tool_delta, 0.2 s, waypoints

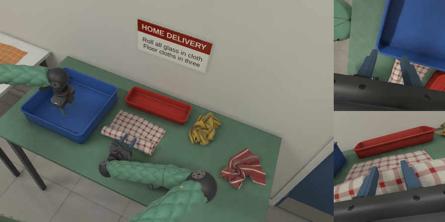R -96 1222 788, 42 11 90, 90 0 -43, 44. L -391 1047 824, 0 100 0, 34 0 94, 46. Camera 2140, 6 78 63, 100 -8 0

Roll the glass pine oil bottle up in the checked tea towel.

R501500511 L500500500
